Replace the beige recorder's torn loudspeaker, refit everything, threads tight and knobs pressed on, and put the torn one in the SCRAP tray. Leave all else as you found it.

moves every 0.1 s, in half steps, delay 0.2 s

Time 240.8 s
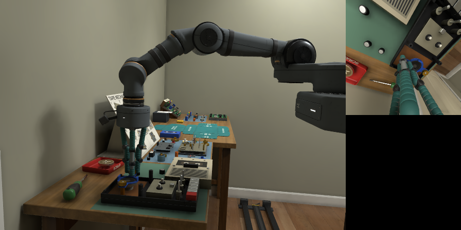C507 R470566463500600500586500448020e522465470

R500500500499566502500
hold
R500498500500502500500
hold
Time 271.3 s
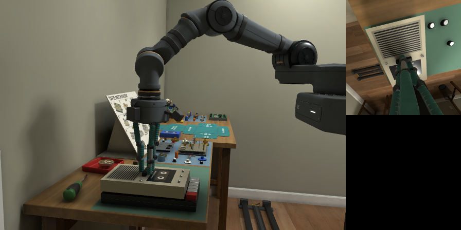C507 R483559449501600500464500593020e529451462

R500492500
R500492500
hold
hold
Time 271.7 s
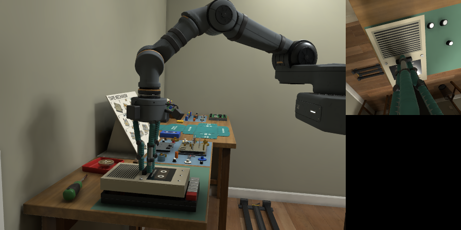C507 R483558449501600500464500593020e529450462

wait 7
R500504500
R501510498
R501508498
hold
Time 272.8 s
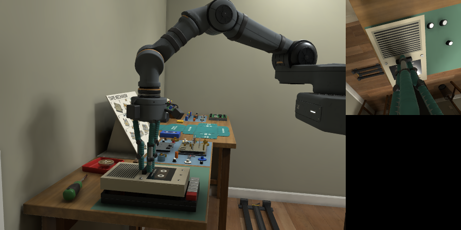C507 R483558449501600500464500593020e529450462

hold
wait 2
R500502500
R500504500
R500506500
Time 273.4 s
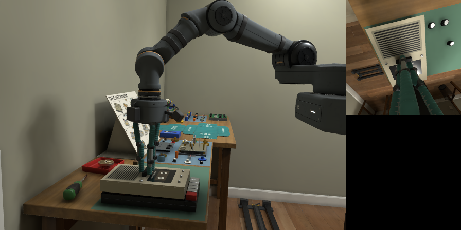C507 R483559449501600500464500593020e528451462

R502504501
R500504500
hold
R500500500
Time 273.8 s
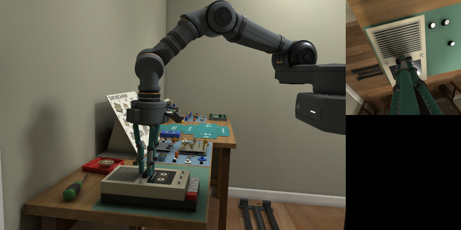C507 R483561449501600501464500593020e528452461

hold
hold
R500500500500500500520
hold
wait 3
